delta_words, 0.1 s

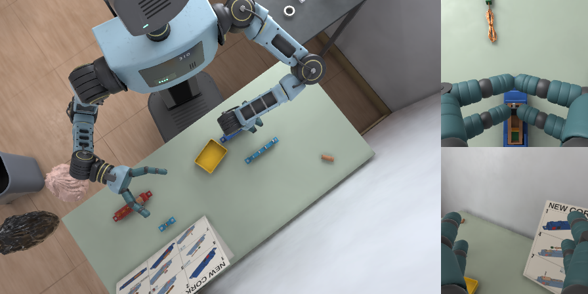R -198 890 -12, 93 8 -36, -36 -4 -93, 112, tips 19 -66 131, 19 66 131, -19 66 131, -19 -66 131. L 128 1172 288, 45 83 33, 59 0 -81, 0, tips 19 7 108, 19 -7 108, -19 -11 109, -19 10 109. Base. Camera 1221, 0 99 14, 100 0 0

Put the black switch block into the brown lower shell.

R right 0r500500500 L right 1 down 3 ccw 1t500499500i500500500m500503499r500497499 B500500500
